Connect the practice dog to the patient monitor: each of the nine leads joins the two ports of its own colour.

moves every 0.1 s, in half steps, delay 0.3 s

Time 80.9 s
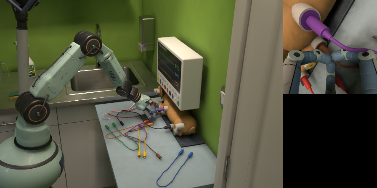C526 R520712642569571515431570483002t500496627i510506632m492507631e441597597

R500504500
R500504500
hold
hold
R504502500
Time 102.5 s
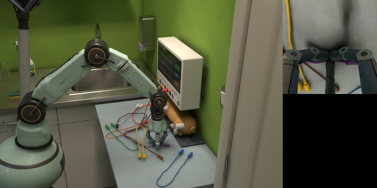C526 R520718573500600500587500450009t500486632i510505631m489507632e454598565

R490462502
R490452502i499499500
R488454502
R490464500
R494478500
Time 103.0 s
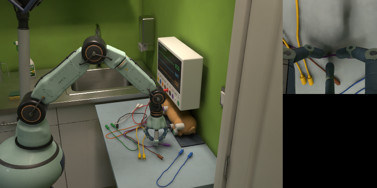C526 R518712573500600500587500450026t500479633i518511633m482511633e451594564

R498490500
hold
hold
hold
R498500500498492502500
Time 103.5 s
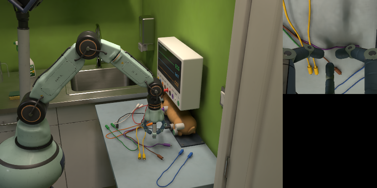C526 R516704573500600500587500450025t500479633i517510633m482511633e446589564

R494500498496482506500
R490502494494468512500
R486502492492456516500
R484504492490450518500
R484502492490446518500
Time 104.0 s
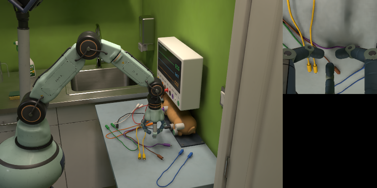C526 R515704573497600498591502459025t500479633i517510633m482511633e447589564

R484502492490446518500
R482502492490446520500
R482504492488444520500
R482504492488444520500
R482502492490446520500
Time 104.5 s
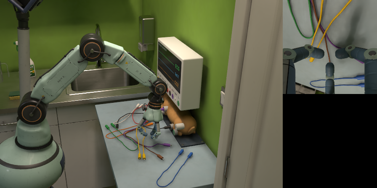C526 R510705570485598484599516506025t500479633i517510633m482511633e449592567

R482502492490444520500
R480502490490444518500
R480502492490446518500
R480502492488446518500
R480504492488444520500
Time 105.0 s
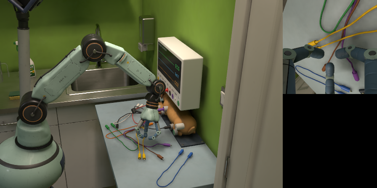C526 R505705567482592464577536552025t500479633i517510633m482511633e450594571

R482502490490444520500
R482502492490446518500
R480502492490448518500
R482502494490454516500
R488502494492466512500
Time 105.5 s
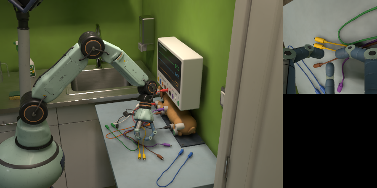C526 R500706564490584447534553578025t500479633i517510633m482511633e447592575

R492502496496478508500
R496502498498488504500
hold
R500500500
hold
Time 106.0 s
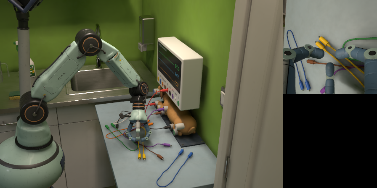C526 R497706562500580440500560580025t500479633i517510633m482511633e444590577

hold
R500506492
R500512484
R501522472
R499530466
R499534468
R501532474
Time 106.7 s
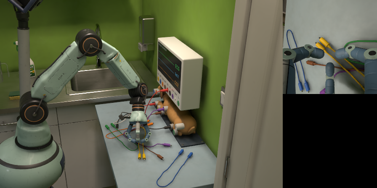C526 R497707560500580439500561580025t500479633i517510633m482511633e445590577

R500524486
R500518496
R504510500
R506504500m501499500
R510502500
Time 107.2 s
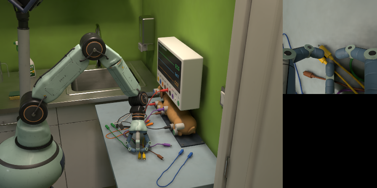C526 R497716553500580439500561580025t500479633i517510633m482511633e449594575

R514502500
R512500498
R506500496m499501500
R500502494
R496504494
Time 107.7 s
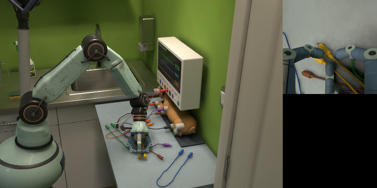C526 R499717553500580439500561580024t500479633i517510633m483509632e451596575

R496506494m498502501
R496506494t500505500i496498500m503499501
R496508494
R498508496t500505500i496498501m504499501
Rt500505500i496499501m504499501
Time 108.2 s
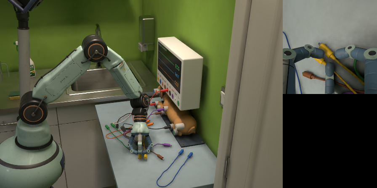C526 R499717552501580440500560580024t500480633i517509632m483509632e451596574

Ri495499501m504499501
Rt500499500i495499500m504499501
Ri495498499m505499500
Ri499500499m505499500
R500506498t500502499i498500498m502500499
